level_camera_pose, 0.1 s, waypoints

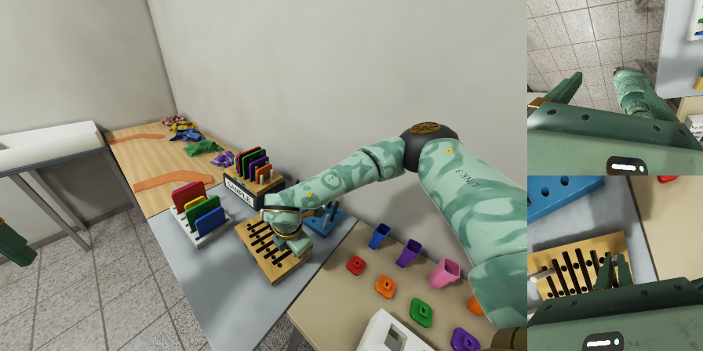R 90 469 296, 24 96 17, 56 0 -83, 11. L -411 248 121, 0 100 -1, 93 0 38, 110. Base. Head -22 35. Camera 531, 0 58 82, 100 0 0
R523617324524596517556500417011 L397562280500600499593500538110 B500500500 E500500

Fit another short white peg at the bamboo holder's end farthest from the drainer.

R523617324524596516557500418021 L397562281500600500593500538110 B500501500 E499500
